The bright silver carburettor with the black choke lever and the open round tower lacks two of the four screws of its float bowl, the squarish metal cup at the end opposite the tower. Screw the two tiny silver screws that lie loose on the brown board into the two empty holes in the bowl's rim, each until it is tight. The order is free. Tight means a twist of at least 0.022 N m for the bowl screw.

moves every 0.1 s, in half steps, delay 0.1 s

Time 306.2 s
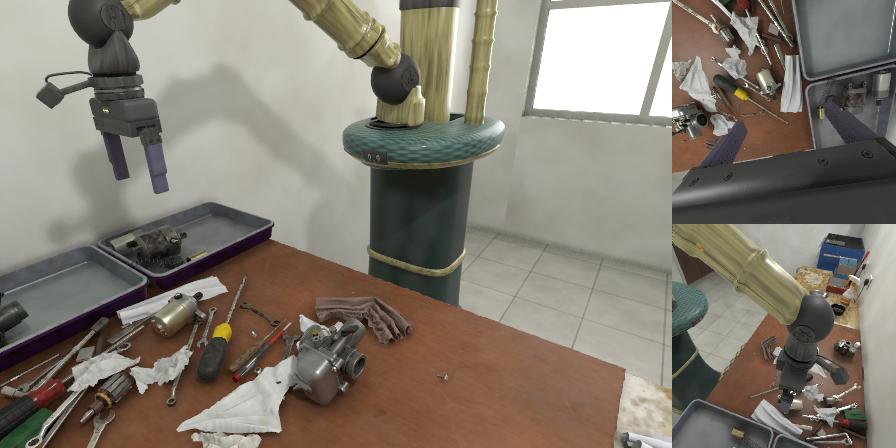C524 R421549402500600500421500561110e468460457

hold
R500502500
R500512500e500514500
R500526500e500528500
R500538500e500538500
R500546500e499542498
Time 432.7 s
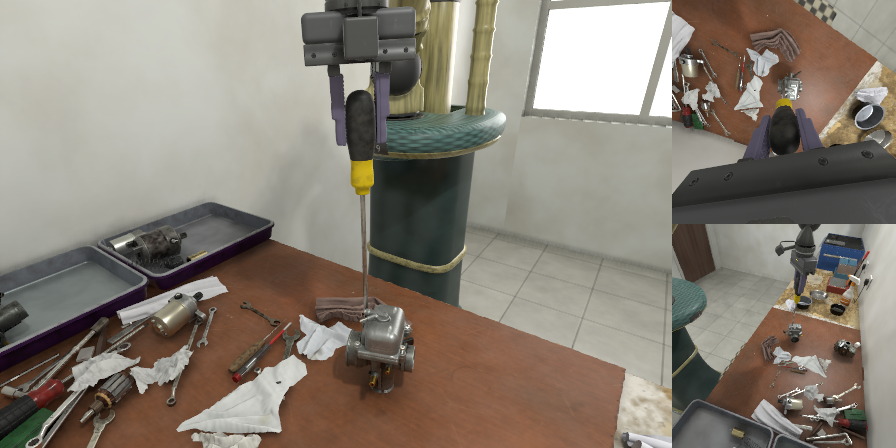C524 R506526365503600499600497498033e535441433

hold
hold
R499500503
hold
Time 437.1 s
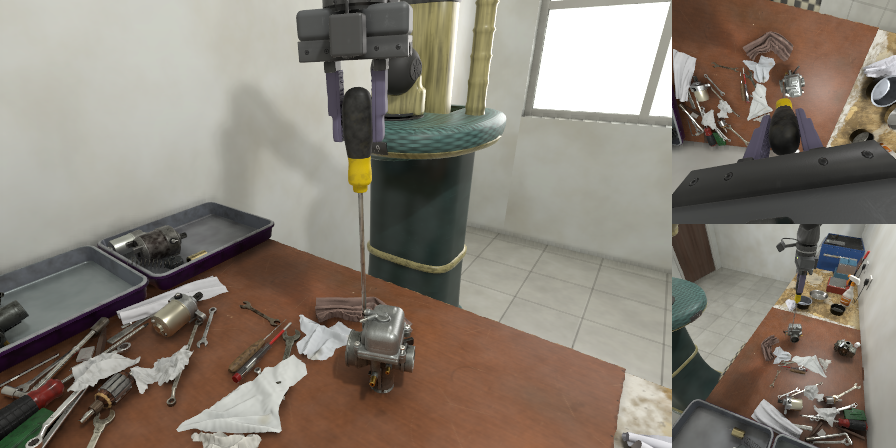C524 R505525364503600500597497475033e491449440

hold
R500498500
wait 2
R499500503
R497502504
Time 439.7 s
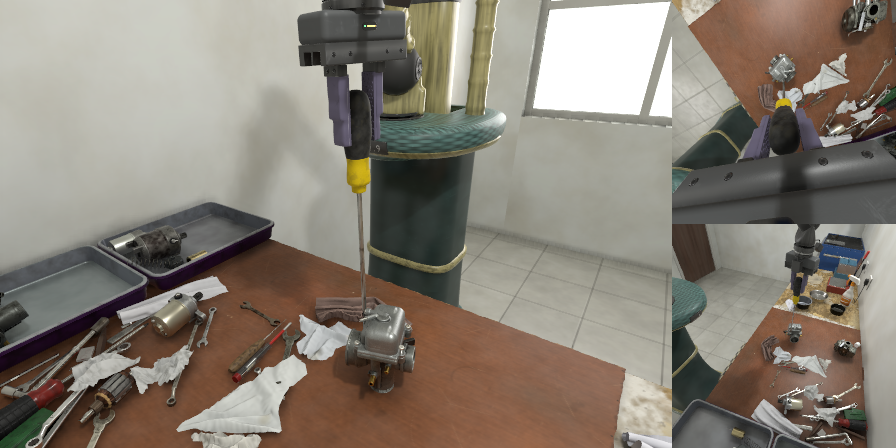C524 R505526366503600499417502444033e509440440

R502500499502574499500
R502500499502574499500
R502500499502572499500
R504500503500572500500
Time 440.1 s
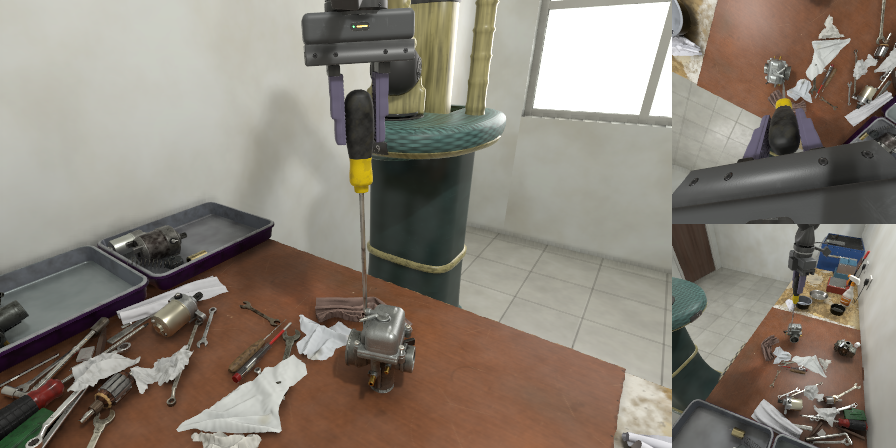C524 R506526366503600500400503497033e513439439

R504500503500574500500
R501500497502574499500
R502500499502574499500
R501502497502574499500
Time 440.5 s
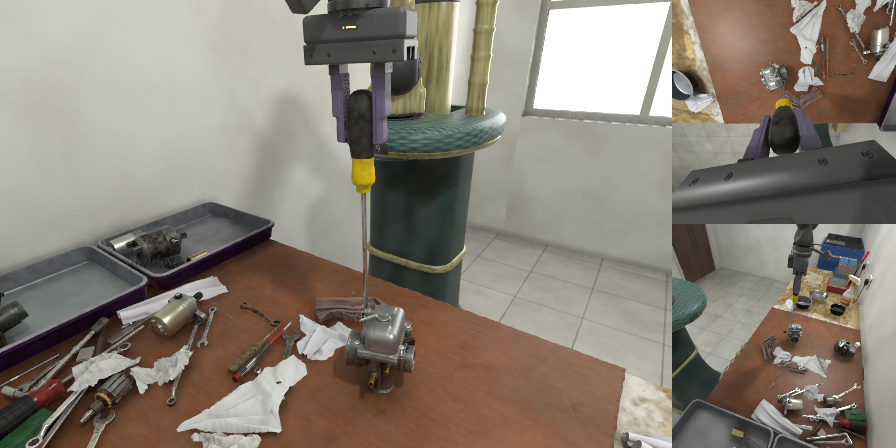C524 R506526366502600499413502550033e518439438

R503500501500572500500
R504500503500572500500
R503500496502572499500
R499500498501574497500
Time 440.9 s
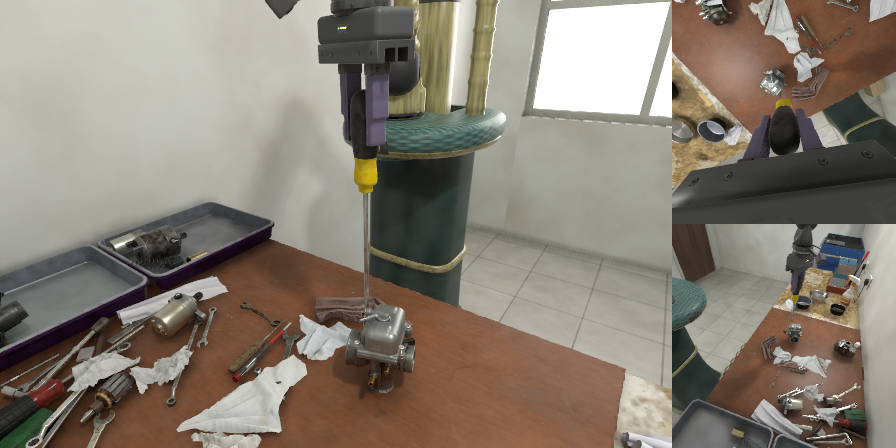C524 R507526366502600499453502588033e522438438

R496500495501574497500
R501500497500574500500
R498500496502574499500
R500500500500572500500
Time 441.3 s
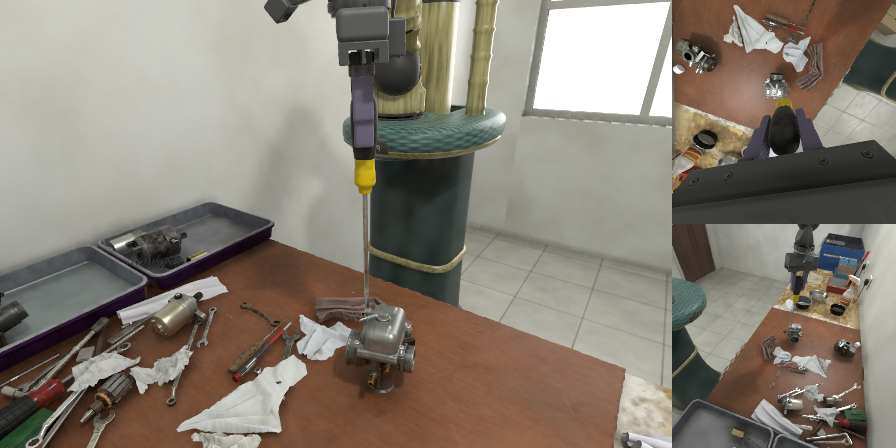C524 R507526365503600500508500600033e526439436

R499500498500572500500
R500500500500574500500
R500500500500574500500
R503500496501572502500
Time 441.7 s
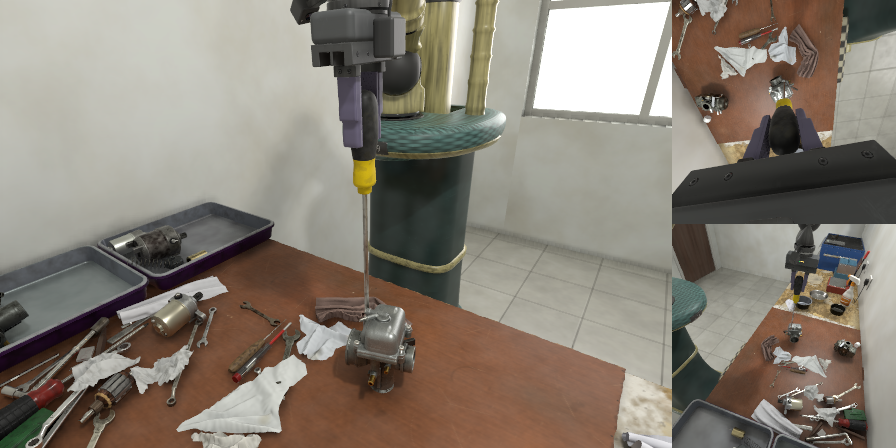C524 R506526365503600500560498580033e529440435

R503500496501572502500
R497500495503572501500
R494500496502572499500
R496500500500570500500
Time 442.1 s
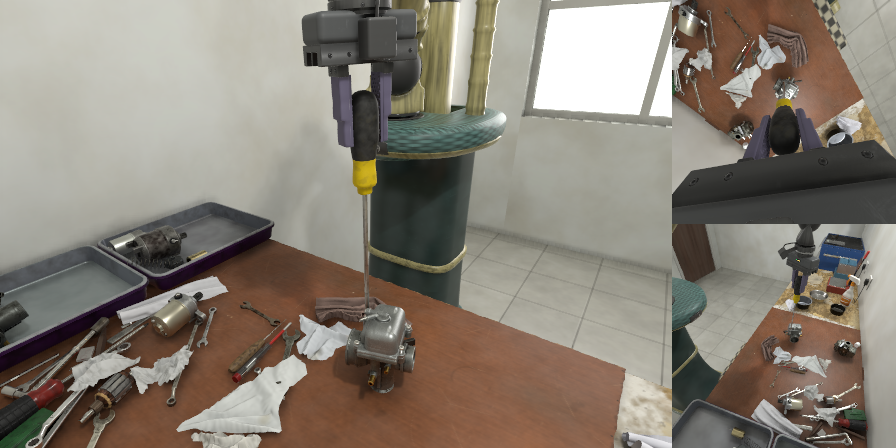C524 R506526365503600500590497543033e533442433

R503500501499564503500
R503500501499540503500
hold
hold
